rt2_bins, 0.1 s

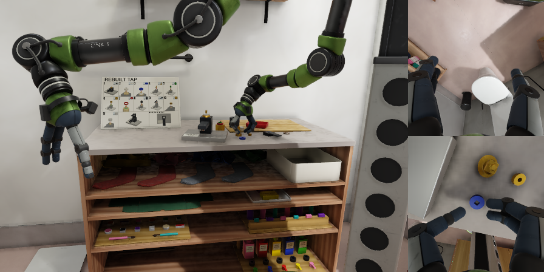R 476 -270 26, 1 2 -100, -42 -91 -3, 33, tips 0 -26 129, 12 24 130, -12 25 131. L 442 593 129, 0 0 -100, -100 0 0, 126, tips 0 75 145, 12 -74 147, -12 -74 147. Base. Camera -142 906 344, 56 -79 -24, -81 -58 1

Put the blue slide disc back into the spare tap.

0 128 128 127 128 128 128 188 128 128 128 128 128 128 128 128 128 128 128 128 128 128 128 0 128 128 128 128 128 128 128 128 128 128 128 128
